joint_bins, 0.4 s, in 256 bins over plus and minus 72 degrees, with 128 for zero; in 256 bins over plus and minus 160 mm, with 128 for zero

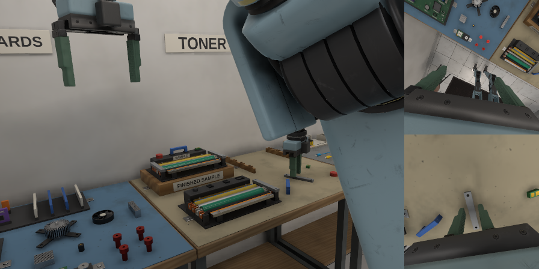R joints 106 71 -114 110 -102 64 39, 402 -394 25, 0 0 -100, 7 -100 0, 30. L joints -3 139 36 107 133 -80 38, 426 284 387, 0 0 -100, 0 -100 0, 110. Torso joints 458. Base. Camera -39 533 384, 68 -70 -21, -73 -69 -5

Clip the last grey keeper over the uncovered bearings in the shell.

127 127 128 127 127 127 129 69 128 128 128 128 128 128 128 255 128 128 128 128
